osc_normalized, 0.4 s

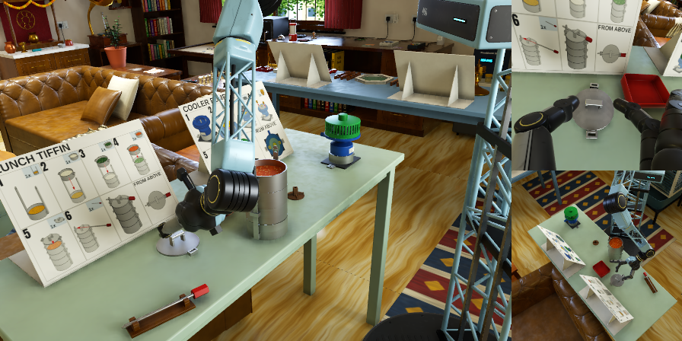R 753 72 79, 56 -58 -59, -68 -73 9, 59, tips 0 -43 176, 30 123 159, 0 40 178, -30 125 156. Base. Camera 503 989 627, 6 -91 -41, -100 -5 -4

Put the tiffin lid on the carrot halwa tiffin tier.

[0.092, -0.070, -0.213, 0.000, 0.000, 0.000, 0.31, 0.000, 0.028, 0.000, 0.000, 0.000, 0.000, 0.000, -0.033, 0.000, 0.000, 0.000, 0.000, 0.000, 0.000, 0.000]
